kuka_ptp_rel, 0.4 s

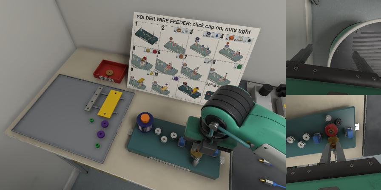R joints 71 64 -79 125 -100 90 -114, 456 -292 953, 0 0 -100, -10 -99 0, 15. L joints -32 8 -10 85 0 -43 1, 185 246 433, 16 -1 -99, -20 -98 -2, 110. Torso joints 667. Camera 262 -185 1434, 58 16 -80, 22 -97 -3

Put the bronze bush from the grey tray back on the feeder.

R: PTP_REL {A1 -0.91, A2 -0.18, A3 -0.44, A4 -0.47, A5 -1.06, A6 -0.85, A7 -0.20}
R: GRIP(0.0)
